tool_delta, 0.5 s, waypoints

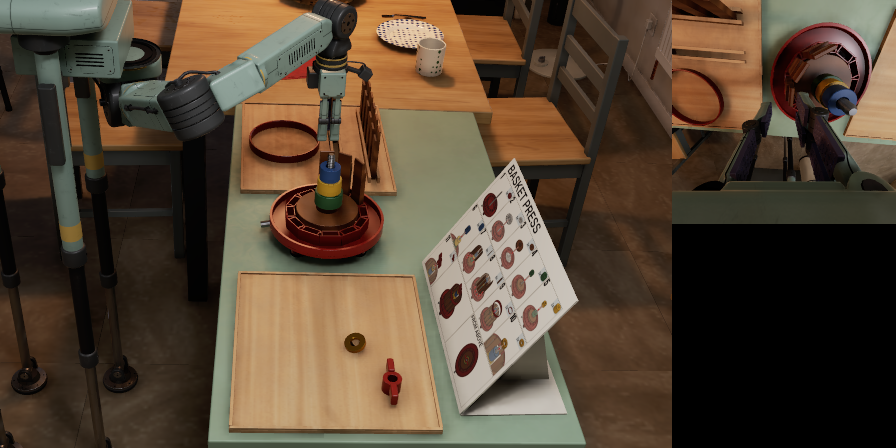R 47 970 1669, 0 100 1, 14 1 -99, 31. Base. Camera 1187, 4 59 81, 100 -7 0

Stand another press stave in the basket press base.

R528388476499499433500 B500500500
